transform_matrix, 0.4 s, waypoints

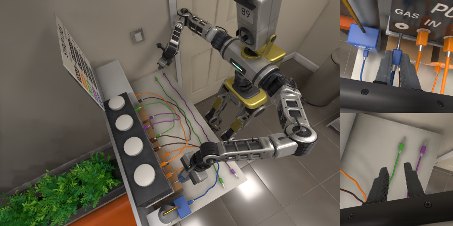R 390 -397 1047, 25 -46 -85, -88 -48 0, 27. L 634 315 1092, 56 -1 -83, -3 -100 0, 15. Base. Camera 660 432 1821, -16 -50 -85, -88 47 -12
right matrix: 0.404 -0.880 0.252 0.390 -0.748 -0.476 -0.463 -0.397 0.527 -0.001 -0.850 1.047; gripper: 0.027
left matrix: 0.826 -0.027 0.563 0.634 -0.024 -1.000 -0.013 0.315 0.563 -0.003 -0.826 1.092; gripper: 0.015
base: 0.000 0.000 0.000

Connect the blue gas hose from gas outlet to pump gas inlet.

left matrix: 0.822 -0.027 0.568 0.642 -0.021 -1.000 -0.018 0.316 0.569 0.003 -0.823 1.093; gripper: 0.000
base: 0.000 0.000 -0.001
